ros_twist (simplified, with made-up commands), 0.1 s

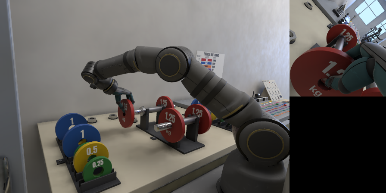R 532 92 116, 0 -26 -97, 0 -97 26, 8, tips 12 25 105, 19 45 105, 4 45 104. Base. Camera -88 439 301, 80 -57 -18, -57 -82 4

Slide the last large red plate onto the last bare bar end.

twist: {linear: {x: 0.000, y: 0.000, z: 0.000}, angular: {x: 0.00, y: 0.00, z: 0.00}}
gripper: {position: 0.000}
thumb: {thumb_x: 0.000, thumb_y: 0.000, thumb_z: 0.000}
index: {index_x: 0.000, index_y: 0.000, index_z: 0.000}
middle: {middle_x: 0.000, middle_y: 0.000, middle_z: 0.000}
cmd_vel: {linear: {x: 0.000, y: 0.000}, angular: {z: 0.00}}
